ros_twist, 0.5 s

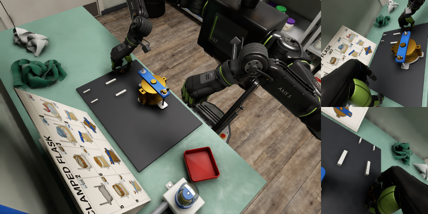R 475 -239 925, -1 0 -100, 96 -30 -1, 20, tips 15 22 125, 15 71 125, 6 44 74, -10 40 66, -22 39 60. L 450 152 1096, 1 0 -100, -72 69 0, 20, tips 15 -22 124, 15 -71 126, 6 -43 74, -10 -41 66, -22 -39 60. Base. Camera 815 365 1618, -41 -40 -82, -76 64 7

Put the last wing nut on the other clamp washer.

right_twist: {linear: {x: 0.000, y: 0.000, z: -0.006}, angular: {x: 0.00, y: 0.00, z: 0.00}}
right_gripper: {position: 0.012}
right_thumb: {thumb_x: 0.001, thumb_y: 0.014, thumb_z: 0.000}
right_index: {index_x: 0.000, index_y: -0.006, index_z: 0.002}
right_middle: {middle_x: 0.000, middle_y: 0.000, middle_z: 0.000}
right_ring: {ring_x: 0.000, ring_y: 0.000, ring_z: 0.000}
right_little: {little_x: 0.000, little_y: 0.000, little_z: 0.000}
left_twist: {linear: {x: 0.000, y: 0.000, z: 0.000}, angular: {x: 0.00, y: 0.00, z: 0.00}}
left_gripper: {position: 0.020}
left_thumb: {thumb_x: 0.000, thumb_y: 0.000, thumb_z: 0.000}
left_index: {index_x: 0.000, index_y: 0.000, index_z: 0.000}
left_middle: {middle_x: 0.000, middle_y: 0.000, middle_z: 0.000}
left_ring: {ring_x: 0.000, ring_y: 0.000, ring_z: 0.000}
left_little: {little_x: 0.000, little_y: 0.000, little_z: 0.000}
cmd_vel: {linear: {x: 0.000, y: 0.000}, angular: {z: 0.000}}
